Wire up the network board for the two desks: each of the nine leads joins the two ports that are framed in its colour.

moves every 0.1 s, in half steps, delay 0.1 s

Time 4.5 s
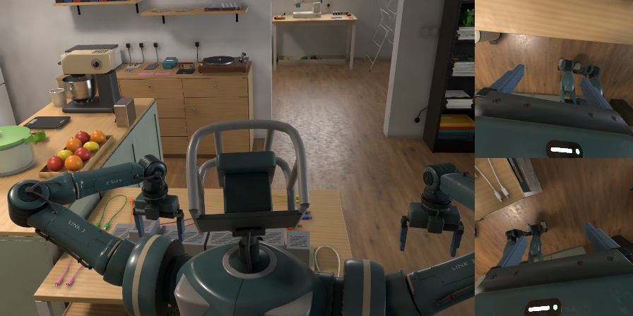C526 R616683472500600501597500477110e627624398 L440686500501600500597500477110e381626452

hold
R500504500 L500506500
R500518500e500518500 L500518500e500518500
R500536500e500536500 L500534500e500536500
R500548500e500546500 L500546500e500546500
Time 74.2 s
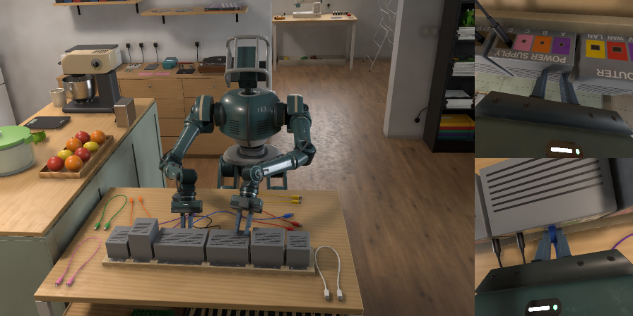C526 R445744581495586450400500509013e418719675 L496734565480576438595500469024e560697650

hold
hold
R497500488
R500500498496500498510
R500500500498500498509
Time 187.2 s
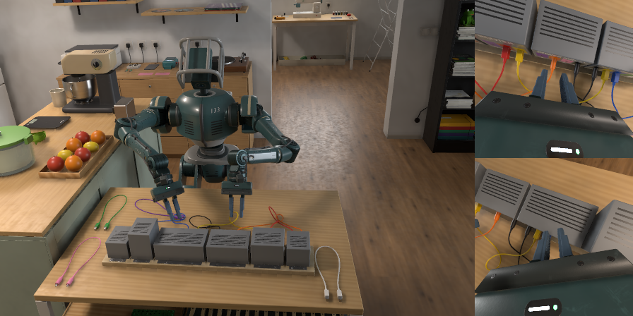C526 R435723582526584453414498449016e375668667 L491729586495588453400500510025e546699663

R466532621530492520500
R463542630532490521500e454478524 L500502500
R461544634534490521500e462478523
R463542634534490521500e468482521
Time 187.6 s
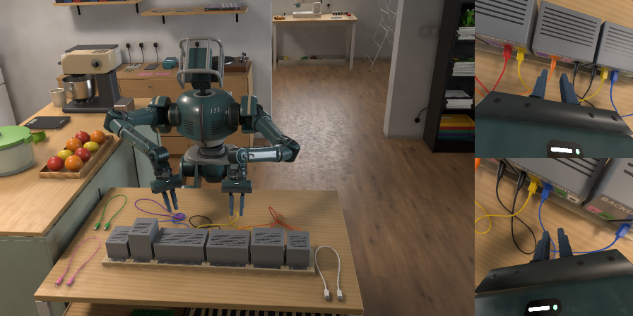C526 R427731609515595473417497444016e365662673 L492728586495588453400500510025e546698663

R463540632534490521500e471488518
R466536619530490518500e473494516
R470530599525492514500e481498512
R480522570519494510500
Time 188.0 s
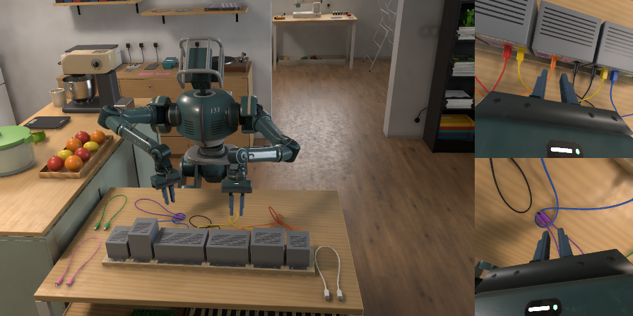C526 R420739633503600494421499438016e359660677 L491728586495588453400500510025e546698663

R488514543513496507500
R494508521
R499504508502500502500
R500502502
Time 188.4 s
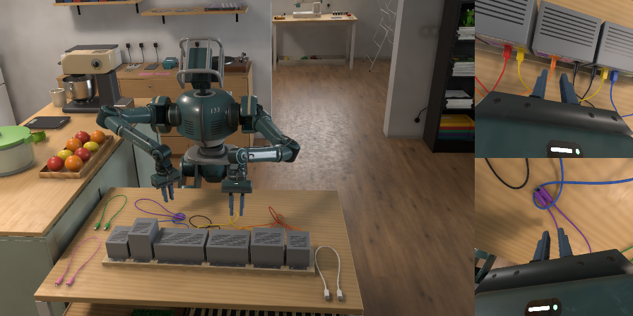C526 R418741639500600500422500437016e358660677 L491728586495588453400500510025e546698663

hold
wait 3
L500498502
R498500500
hold
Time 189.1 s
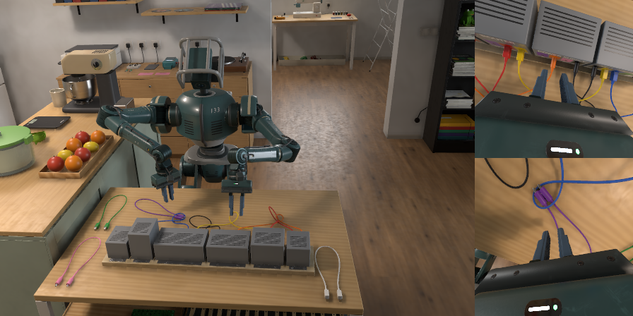C526 R418741639500600500422500437016e358660677 L492728586495588453400500510025e546698663

hold
hold
R500510500
R498524500
R494540500
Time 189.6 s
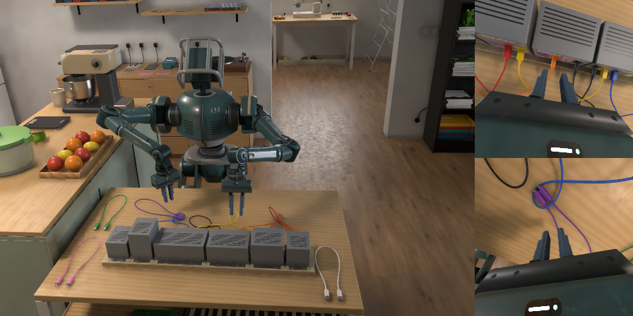C526 R418742639500600500422500437016e358661677 L492728586495588453400500510025e546698663

R492550499
R494544499
R496532500e504508496
R498516500e504502498
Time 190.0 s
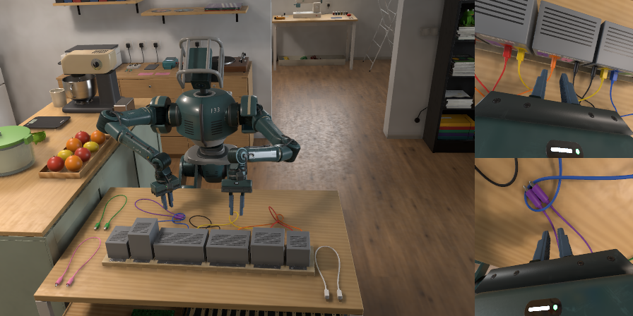C526 R417751639500600500422500437016e359665675 L492728586495588453400500510025e546698663

hold
hold
hold
R500502500
R500506500
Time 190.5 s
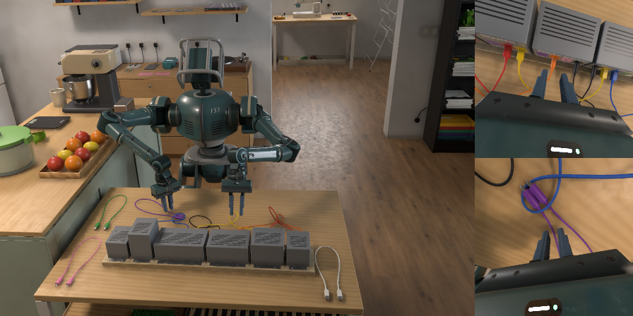C526 R416752639500600500422500437016e359666675 L492728586495588453400500510025e546698663

R500510500
R500512500
R500512500
R500512500
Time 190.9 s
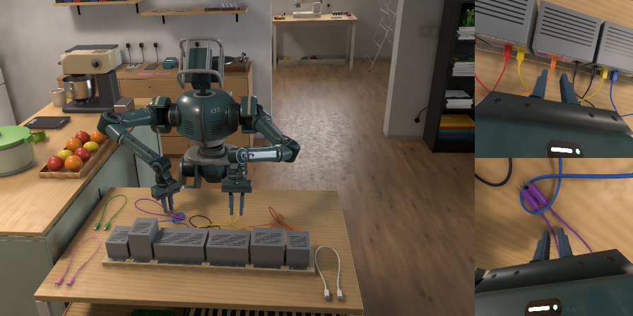C526 R416754639500600500422500437016e359667675 L492728586495588453400500510025e546698663

R500512500
R500512502
R500500500
hold
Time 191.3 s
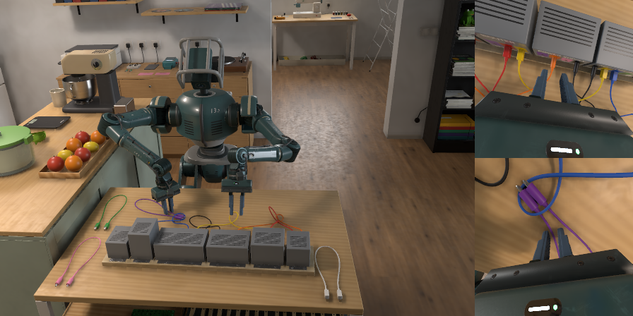C526 R417756639500600499422499437017e359668674 L492728586495588453400500510025e546698663

hold
hold
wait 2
R500500500502500500484
hold
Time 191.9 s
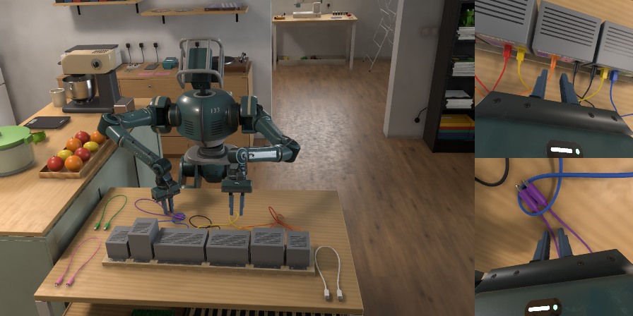C526 R416756639500600500422500437016e359668674 L492728586495588453400500510025e546698663

hold
hold
hold
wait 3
R494500504
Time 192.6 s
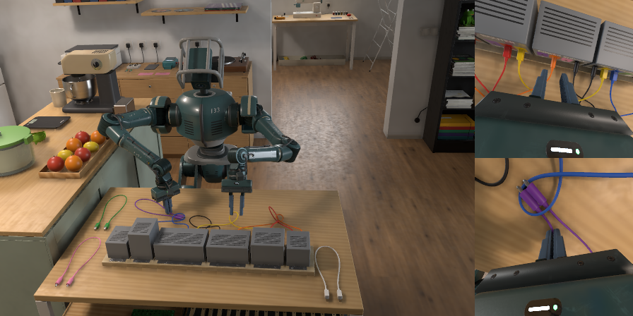C526 R417756639500600501422500437003e359668674 L492728586495588453400500510025e546698663

R487498507500498500500
R475498512500496500500
R465498519500494500500
R458498524500494500500
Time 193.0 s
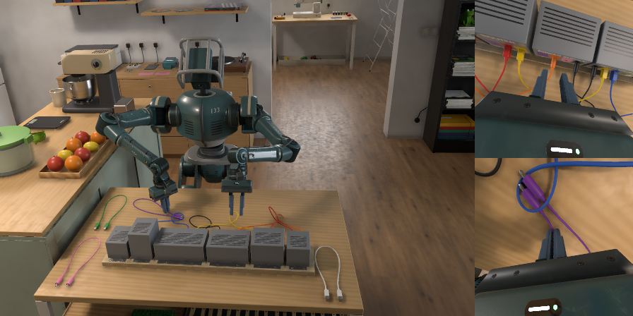C526 R412756642500600501424500435003e355667677 L492728586495588453400500510025e546698663

R456496528
R458498532500502500500
R461498535500508500500
R465500539500514502500e459510536
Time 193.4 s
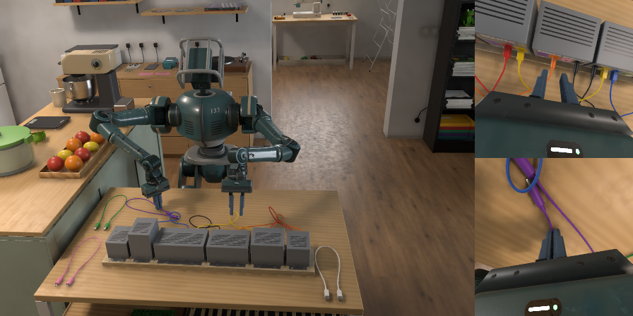C526 R403755648500600500423501436003e346667684 L492728586495588453400500510025e546698663

R469500543500518502500
R476500546500522500500
R480500548502524500500e465512537
R484500546502524502500e469522533
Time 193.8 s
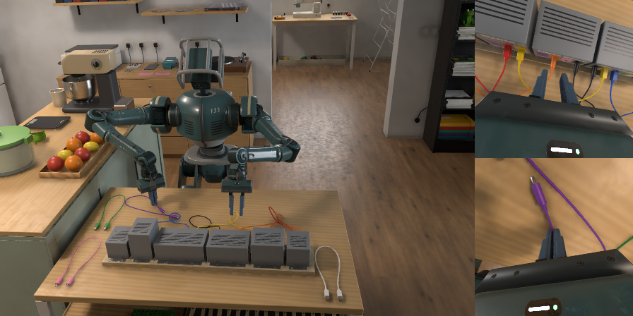C526 R397755658500600500414500448003e338669692 L492728586495588453400500510025e546699663

R487502541500520502500
R493502531500514500500
R496502520500510500500
hold
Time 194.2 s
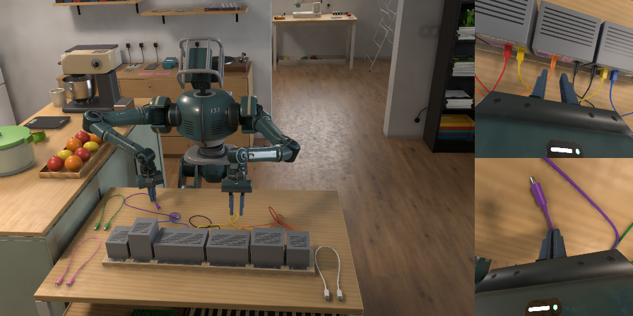C526 R395756665500600500409500459003e334672697 L492728586495588453400500510025e546698663

hold
hold
hold
hold
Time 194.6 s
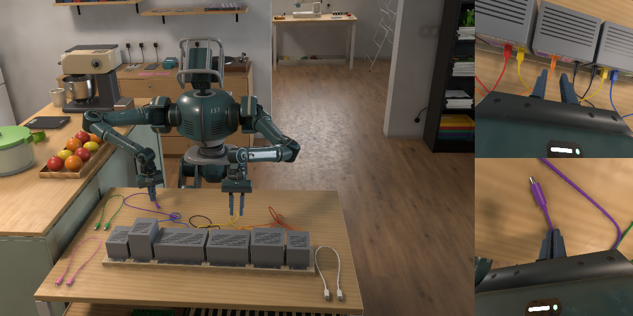C526 R395756665500600500409500459003e334672697 L492728586495588453400500510025e546698663

R500500500500500500519
hold
hold
hold
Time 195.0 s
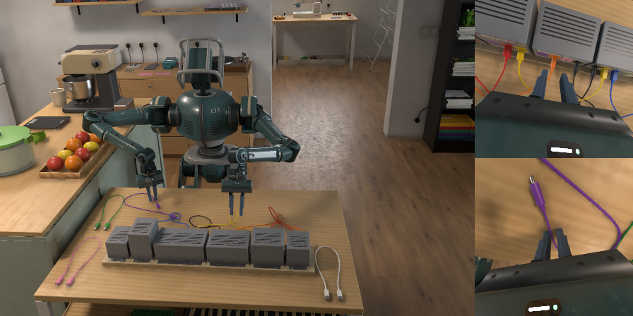C526 R395756665500600500409500459022e334672697 L492728586495588453400500510025e546698663

hold
R500494500
R500486500
R502472496
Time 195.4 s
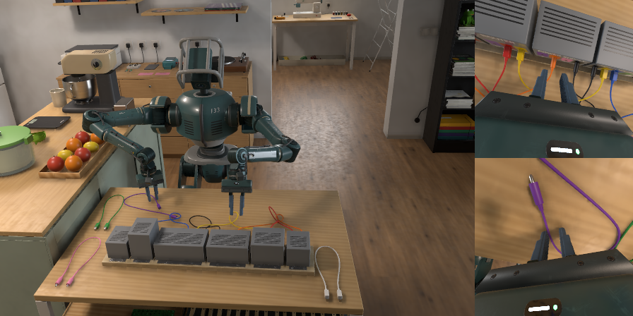C526 R395754665500600500409500459022e334671698 L492728586495588453400500510025e546698663

R505460490500498500503
R518452470500496500500
R532450447500492500500
R543456432500490500500
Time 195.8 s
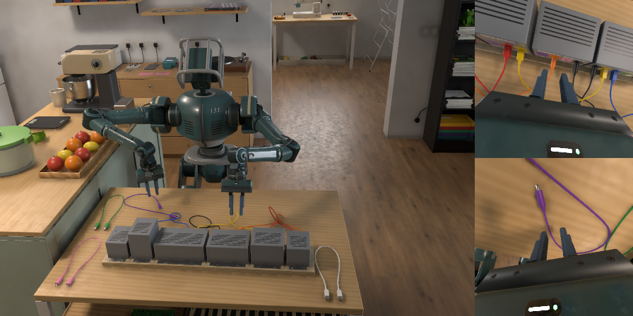C526 R399745659500600500410500456025e337667694 L491728586495588453400500510025e546698663

R544464428500488500500e548478450
R535476443500490500500e545482458
R523486462500494500500
R510494481
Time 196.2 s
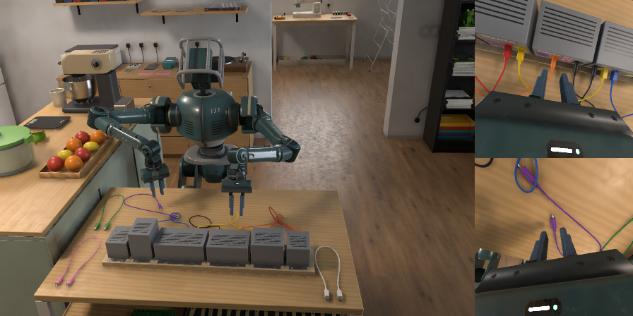C526 R407739647500600500413500451025e345664686 L492728586495588453400500510025e546698663

R503498492
hold
hold
R502512498500506500500
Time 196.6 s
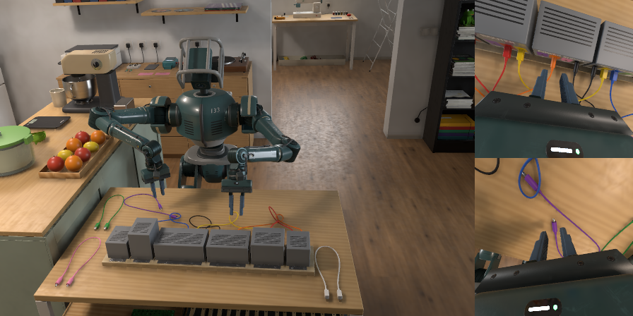C526 R407738646500600500413500450025e346664685 L492728586495588453400500510025e546698663

R502526496500512500500
R501544494500514500500
R502558496500514500500
R500560498
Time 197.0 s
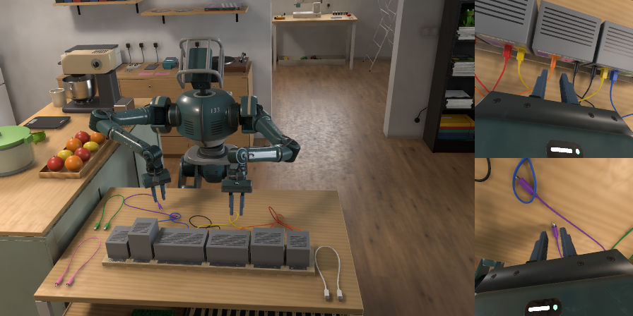C526 R407747645500600501409500459025e347668683 L492728586495588453400500510025e546698663

R500552498
R500536500
R500522502
R500510500e504496498
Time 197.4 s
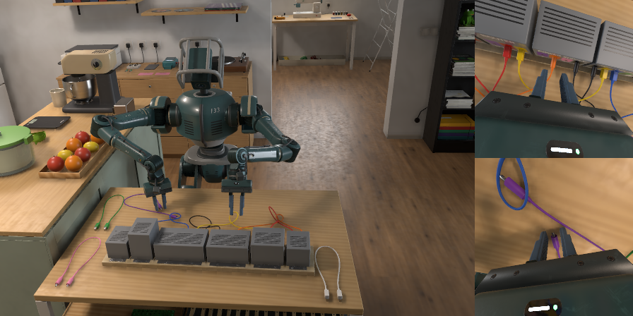C526 R407755645500600500409500459025e348672681 L492728586495588453400500510025e546698663

Re500496500
hold
R500500500500502500475
R500500500
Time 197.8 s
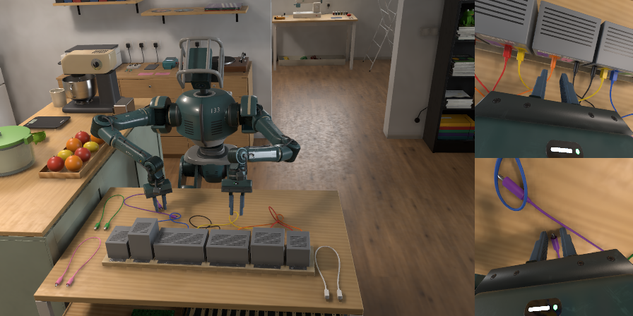C526 R407756645500600500408500460021e348672681 L492728586495588453400500510025e546698663

hold
hold
hold
hold
R500484500 L500490506498502502500
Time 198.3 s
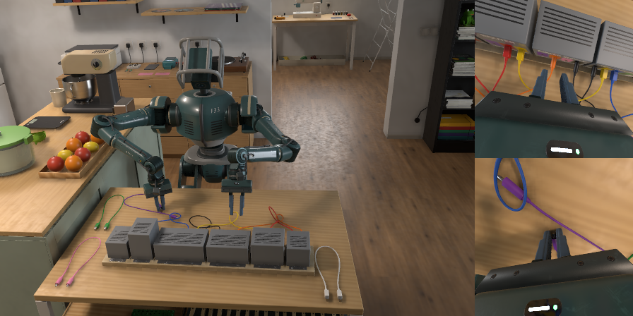C526 R407756645500600500408500460011e348672681 L492728586495588453400500510025e546698663

R500462500 L501476514494504504503
R502428500498502496500 L502454528491508509500
R502398498495506492500e480454530 L501436540487512513500
R501370494487512487500e470446547 L502416552481516518500
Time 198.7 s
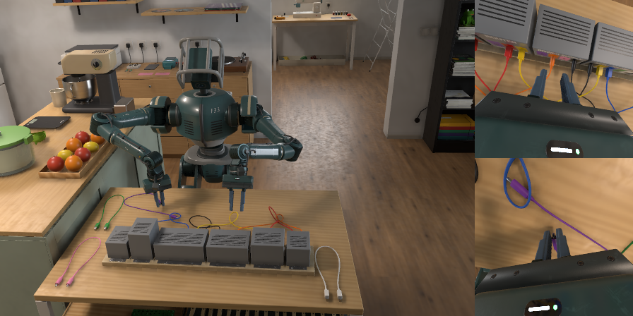C526 R408745644502600499408501461011e345666685 L492721590489585449401496514028e552697666

R503354494480518482500e463448559 L503404558480518522500
R505348492470522476500e457460568 L503398562478518522500
R511346487461524471500e462466569 L503396564478518522500
R527344486459522467500e471470561 L503396564478518522500
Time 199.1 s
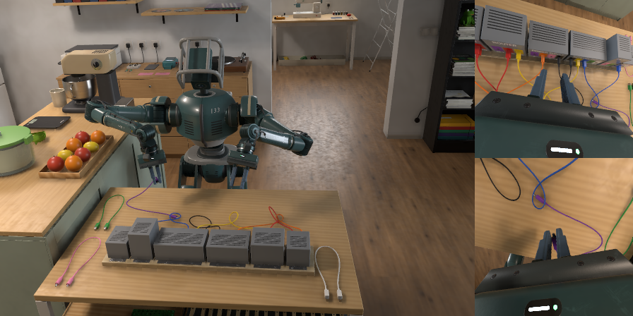C526 R409714643515597480404510473011e337656699 L492701602470573439405485528028e565694676

R545344486459520467500e488468543 L503396562478518522500
R569344482459516465500e508460519 L503398562478518522500
R595340482459512463500e526450502 L503396564478518522500
R621338482461508461500e549438484 L505394564476516522500
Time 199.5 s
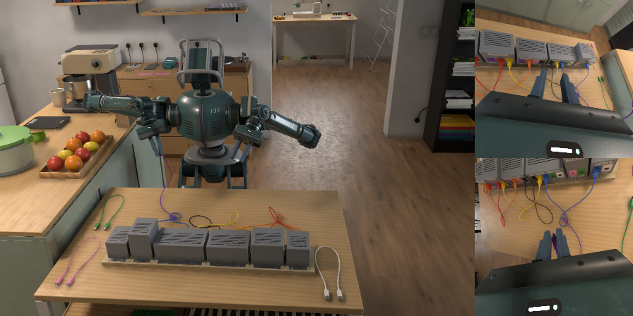C526 R420680640533580449406527480011e338648704 L493678616451556433413476543028e573691685

R639338482463506461500e568432472 L505396564476516520500
R651338481463500461500e584430467 L505396564476516520500
R655338483465496461500e596432468 L503394566476516522500
R647350486469494464500e598442472 L505392566474516522500
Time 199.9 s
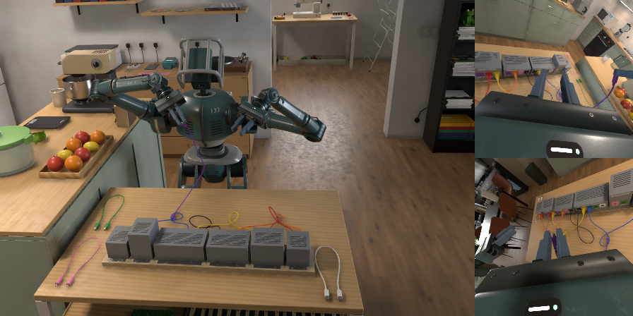C526 R450646637550551430415546473011e355633698 L494655629436535431423472558028e579687692

R633370487471492470500e596456476 L505396564474516520500
R609408489480494478500e585468479 L500404554478514520500
R586442491487496487500e569480484 L494416543479512518500
R555472491493498493500e549488490 L486436527485508513500
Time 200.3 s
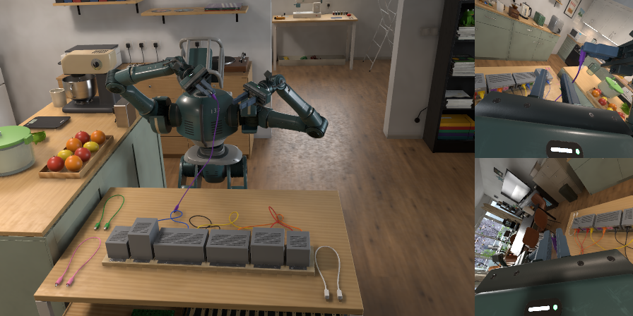C526 R477622635561528426427555460011e374625694 L495634642426512434434473570028e580685694

R534492495 L483458511491506509500
R514500497 L484478499494504504500
L487494493
hold
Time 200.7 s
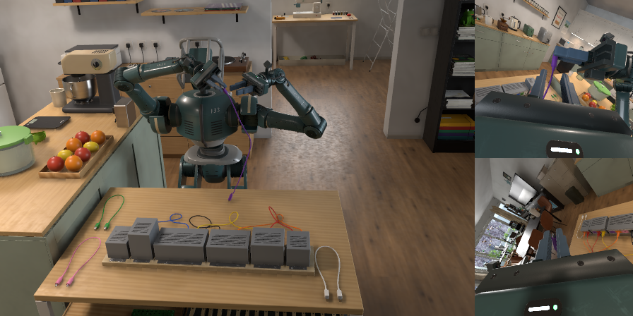C526 R483619634562525426428556459011e378624693 L492626644423504437438475574028e577684690

L498500496
L500500498
hold
hold
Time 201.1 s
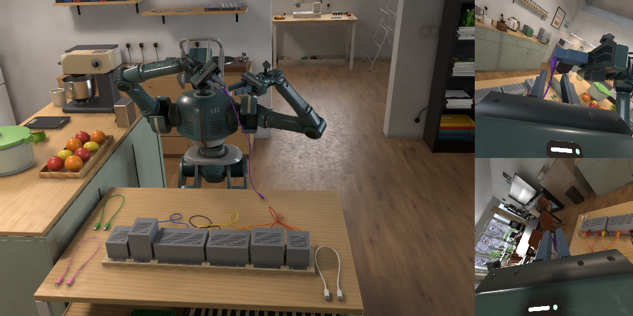C526 R483620634562525426428556459011e378624693 L491626644423504437438475574028e577684689

hold
hold
hold
hold
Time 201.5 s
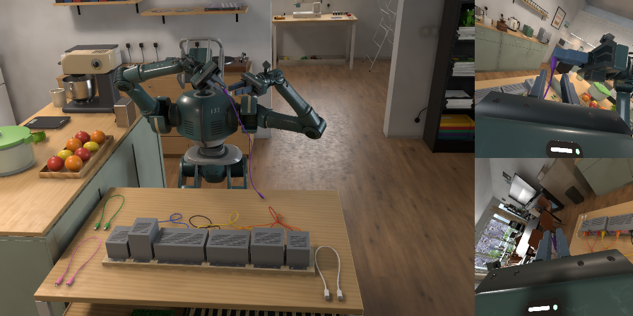C526 R483620634562525426428556459011e378624693 L491626644423504437438475574028e577684689

hold
hold
hold
hold
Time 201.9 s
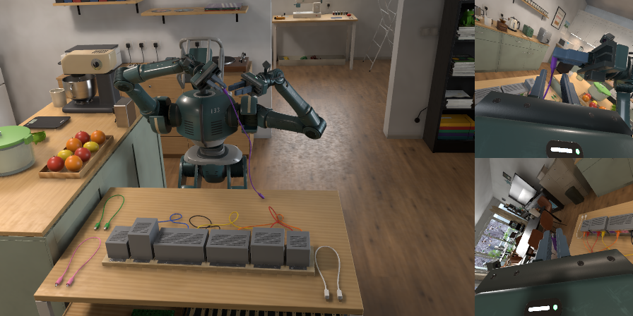C526 R483620634562525426428556459011e378624693 L491626644423504437438475574028e577684689

L493498493
L485496483
L474494474502498500500
L467494469
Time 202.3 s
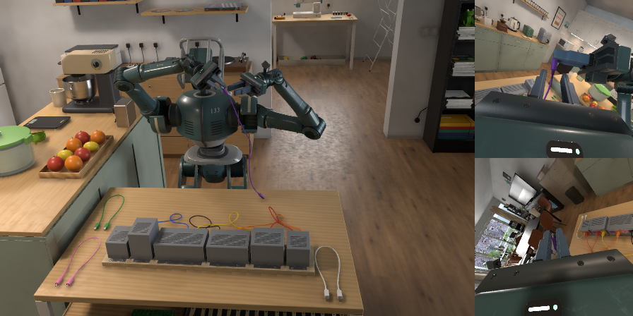C526 R483620634562525426428556459011e378624693 L489625641423504436438474574028e574683685

L472498474
L483500483
L494500495
hold
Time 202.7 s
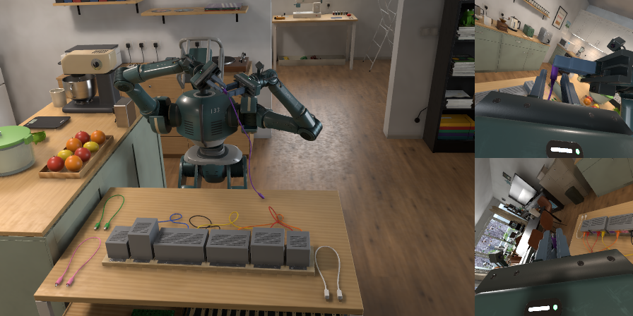C526 R483620634562525426428556459011e378624693 L484625636423504436437474573028e571682680

hold
L500500500500500500472
hold
hold
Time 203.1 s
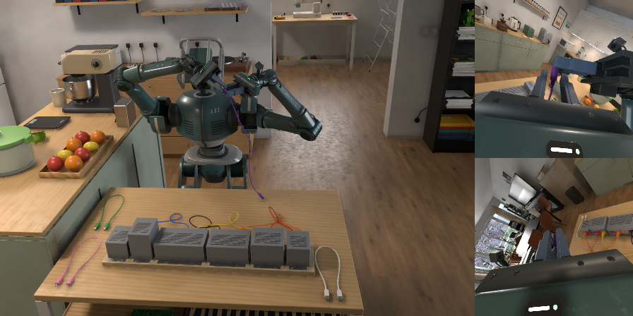C526 R483620634562525426428556459011e378624693 L484625636423504436437474573016e571682680

hold
hold
hold
hold
hold
